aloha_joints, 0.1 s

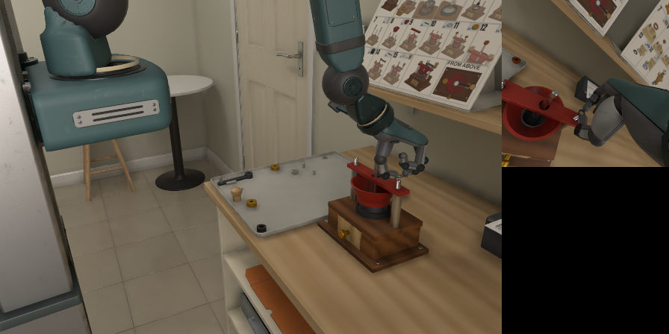R joints 21 50 120 -30 0, 545 -170 174, 6 -2 -100, 93 -36 7, 4, tips 17 32 107, 19 56 108, 6 44 66. Torso joints 820. Base. Camera -37 -667 525, 42 81 -40, 88 -48 -4
[0.367, 0.864, 2.086, -0.522, 0.004, 0.04, 0.017, 0.032, 0.107, 0.019, 0.056, 0.108, 0.006, 0.044, 0.066, 0.820, 0.000, 0.000, 0.000]

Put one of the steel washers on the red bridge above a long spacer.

[0.368, 0.864, 2.087, -0.523, 0.003, 0.01, 0.017, 0.033, 0.106, 0.019, 0.052, 0.106, 0.006, 0.044, 0.067, 0.820, 0.000, 0.000, 0.000]
